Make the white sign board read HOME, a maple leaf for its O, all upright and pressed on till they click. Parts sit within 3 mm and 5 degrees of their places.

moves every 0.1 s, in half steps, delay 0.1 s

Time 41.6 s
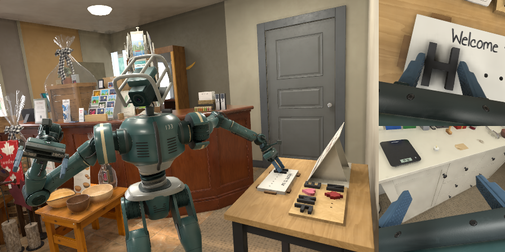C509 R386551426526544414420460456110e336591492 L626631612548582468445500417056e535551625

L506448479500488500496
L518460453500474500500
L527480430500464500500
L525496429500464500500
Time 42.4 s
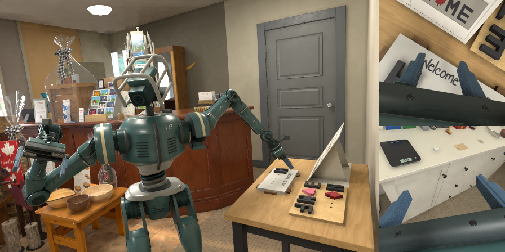C509 R385551426526544414420460456110e336591492 L635621590557581489481500402056e558518601

L515504456500476500500e561468392
L517502458500476500500e553476388
L515502454500474500500e545484389
L518498453502472500500e537490389
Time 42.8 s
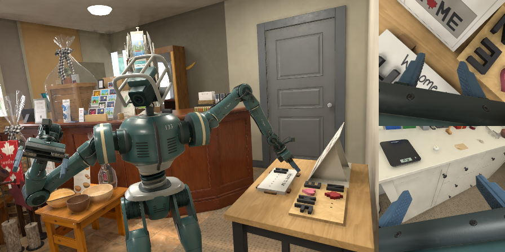C509 R386551426526544414420460456110e336591492 L638622579558581499499500400056e570512577

L518500453502472500500e529496388
L518498451500472498500
L521498445500470498500
L523498439502466500500
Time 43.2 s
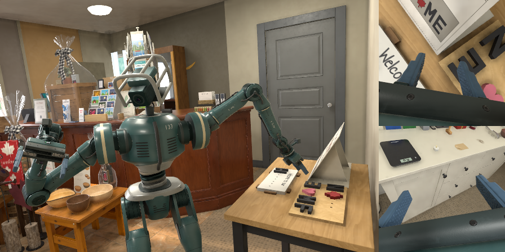C509 R385551426526544414420460456110e336591492 L642622567557581512521500402056e575513552

L524498431502464500500
L525498426500460498500
L523500427500462500500
L516502440500472500500e476550405
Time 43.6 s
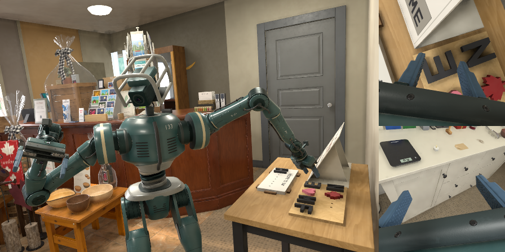C509 R385551426526544414420460456110e336591492 L647622551551581528547500412056e571523519

L511502457500480500500e489524463
L510500469500484500500e498508491
L512498470500482500500e499510494
L513498466500480498500e502514492
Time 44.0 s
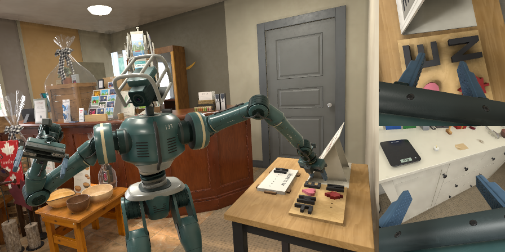C509 R385551426526544414420460456110e336591492 L649623543547581535559501419056e570527513

L517502448500474500500e506526493
L519506428500466502535e519530516
L518508432500466500500e534530544
L513508456500476498500e541526561
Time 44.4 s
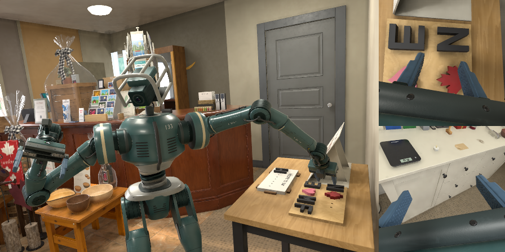C509 R386551426526544414420460455110e336591492 L653624529538581544575501434067e574533516

L508510471500484500500e542530576
L506506479498490500500e538530583
L508498491498494498500e524522560
Le509508526
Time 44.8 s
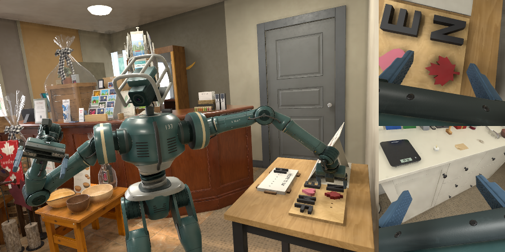C509 R386551426526544414420460455110e336591492 L654624525534581547581500442091e581539531

L500498498500502498500
hold
hold
hold
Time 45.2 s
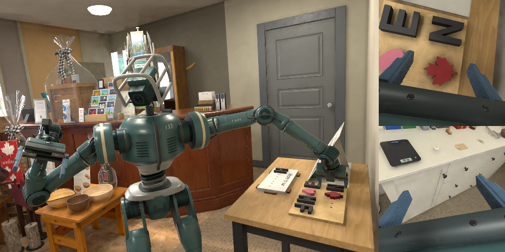C509 R386551426526544414420460455110e336591492 L654624525535581547581500441091e581539532

R500502500
R500510500e498508500 Le499504504
R500518500e498518500 Le498508508
R500526500e498526498 L500498500e498510510
R500530500e500530500 Le498510510
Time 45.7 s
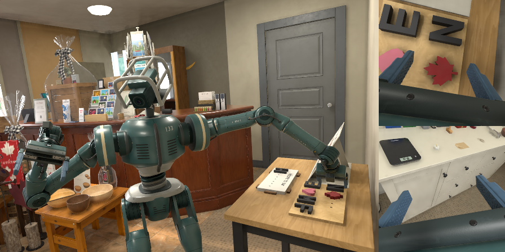C509 R386554426526544414420460455110e336593492 L654624525535581547581500441091e581539533

R500536500e500534500 Le498514510
R500536500e500538500 L500500500e496516509
R500538500e500538500 Le496516507
R500534500e500534500 L500500500e496516507
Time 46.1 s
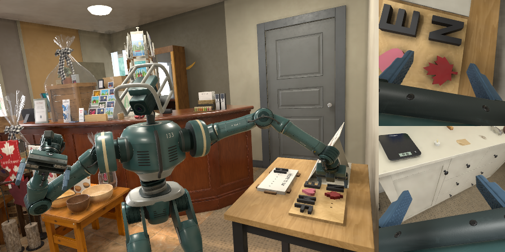C509 R386563426526544414420460456110e336602492 L654624525535581547581499441091e581543535

R500530500e500530500 L500502500e496516507
R500524500e500524500 Le497514505
R500518500e500518500
hold
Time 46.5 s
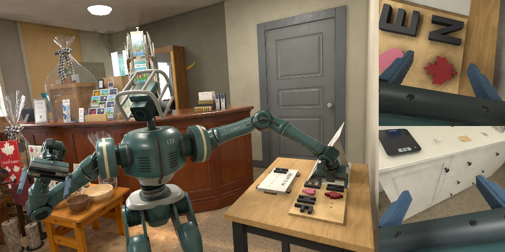C509 R386569426526544414420460456110e336608492 L654624525535581547581499441091e580545537

R500502500
hold
R500502500
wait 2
L498506498497498504500
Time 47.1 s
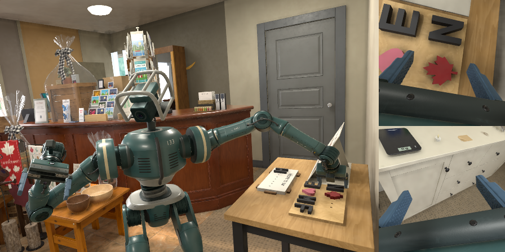C509 R385569426526544414420460456110e336608492 L654624525535581547581499441091e580546537

L499514496495498505500
L499522494493498507500
L498528489490496508500
L500532492491496506500
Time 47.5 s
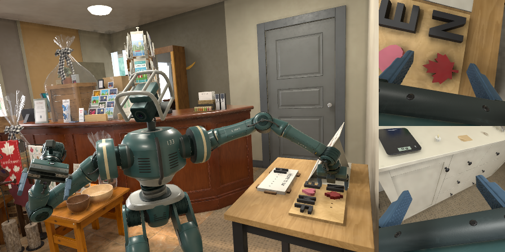C509 R385569426526544414420460455110e336608492 L654627524531584544582500443091e581549537

L499534496493498503500
L500528498
L500520500
L500512500
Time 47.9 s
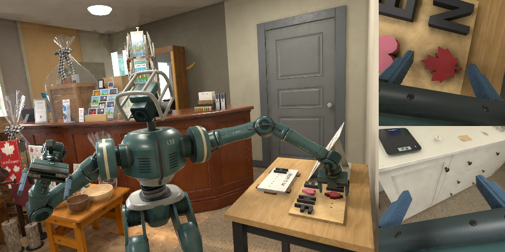C509 R385569426526544414420460455110e336608492 L654633523528587541583500444091e582552536

hold
L500502500
L500500500500500502467
hold
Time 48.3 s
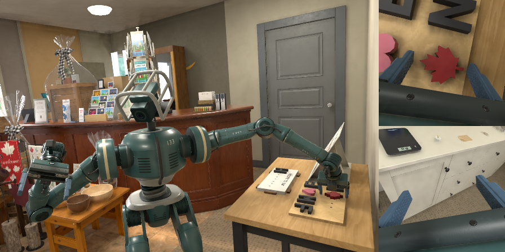C509 R385569426526544414420460456110e336608492 L654635523528587541583500444091e582553536

hold
hold
hold
hold
